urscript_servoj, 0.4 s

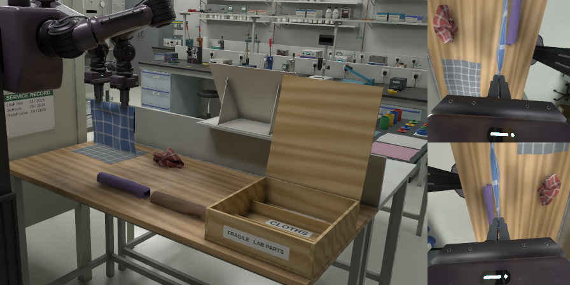R joints 116 41 -116 124 -72 11 81, 386 -150 1171, 0 0 -100, 100 1 0, 2. L joints 112 13 -109 110 -70 15 97, 387 1 1172, 0 0 -100, -100 0 0, 2. Torso joints 941. Base. Camera -858 -1447 1544, 79 55 -28, 58 -81 4
servoj([2.0247, 0.7128, -2.0314, 2.1726, -1.2555, 0.1945, 1.4059]) # right
rq_move(250) # right
servoj([1.9477, 0.2272, -1.9040, 1.9253, -1.2163, 0.2607, 1.6853]) # left
rq_move(250) # left
set_torso([0.941])
set_base([0.000, 0.000, 0.0000])

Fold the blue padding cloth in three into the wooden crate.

servoj([2.0251, 0.7155, -2.0323, 2.1733, -1.2555, 0.1940, 1.4031]) # right
rq_move(254) # right
servoj([1.9475, 0.2244, -1.9035, 1.9233, -1.2170, 0.2614, 1.6868]) # left
set_base([0.000, -0.002, -0.0001])
